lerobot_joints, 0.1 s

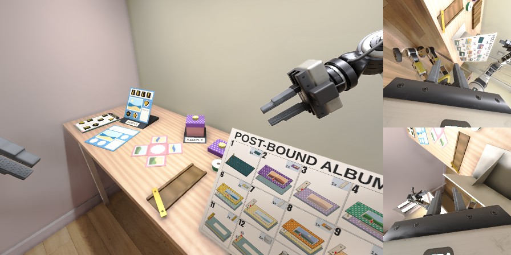R joints 101 69 -81 95 -44 76 44, 448 -222 1119, 12 77 -62, -20 -60 -78, 27. L joints 55 74 -33 101 -51 94 30, 380 276 1067, -4 -73 -68, -3 -68 74, 30. Torso joints 377. Base. Camera 130 -9 1276, 87 -8 -49, -9 -100 0
{"right_j1.pos": 100.5, "right_j2.pos": 68.9, "right_j3.pos": -81.0, "right_j4.pos": 95.5, "right_j5.pos": -43.9, "right_j6.pos": 75.8, "right_j7.pos": 44.2, "right_grip.pos": 24, "left_j1.pos": 54.8, "left_j2.pos": 74.0, "left_j3.pos": -32.6, "left_j4.pos": 101.0, "left_j5.pos": -50.7, "left_j6.pos": 94.0, "left_j7.pos": 30.4, "left_grip.pos": 28, "t1.pos": 376.8, "forward.pos": 0.0, "left.pos": 0.0, "turn_left.pos": 0.0}

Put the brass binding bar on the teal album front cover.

{"right_j1.pos": 102.4, "right_j2.pos": 59.9, "right_j3.pos": -81.1, "right_j4.pos": 95.0, "right_j5.pos": -46.5, "right_j6.pos": 78.9, "right_j7.pos": 48.5, "right_grip.pos": 24, "left_j1.pos": 54.8, "left_j2.pos": 74.0, "left_j3.pos": -32.6, "left_j4.pos": 100.9, "left_j5.pos": -50.7, "left_j6.pos": 94.0, "left_j7.pos": 30.3, "left_grip.pos": 28, "t1.pos": 376.8, "forward.pos": 0.1, "left.pos": 0.0, "turn_left.pos": 0.0}
